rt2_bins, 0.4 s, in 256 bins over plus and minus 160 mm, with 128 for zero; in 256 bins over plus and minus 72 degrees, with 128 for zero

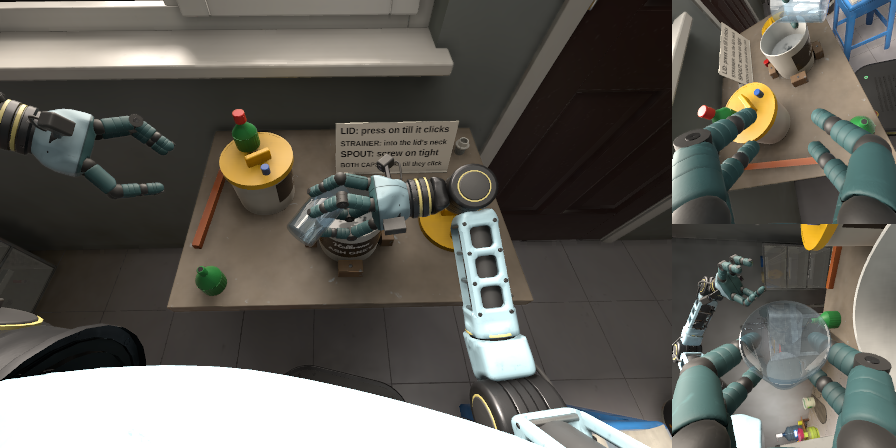R 368 94 192, -27 95 -17, 6 -16 -99, 41, tips 19 -28 130, 19 29 131, -19 30 131, -19 -28 131. L 368 353 233, 32 -68 -66, -91 -4 -41, 50, tips 19 33 131, 19 -33 131, -19 -33 131, -19 33 131. Base. Camera 119 16 579, 51 11 -85, 21 -98 0

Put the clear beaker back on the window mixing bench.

0 127 162 123 119 100 133 195 128 128 128 128 128 128 128 128 128 128 128 128 128 128 128 128 128 128 142 128 128 128 128 128 128 128 128 128 128 128 128 128 128 128
